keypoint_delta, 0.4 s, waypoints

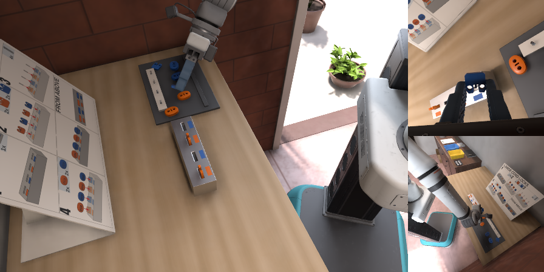R -83 541 599, -45 72 -54, 0 60 80, 25. Base. Camera 664, -4 78 63, 100 5 0

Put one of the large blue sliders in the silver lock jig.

R529506467452461512480465468 B500500500
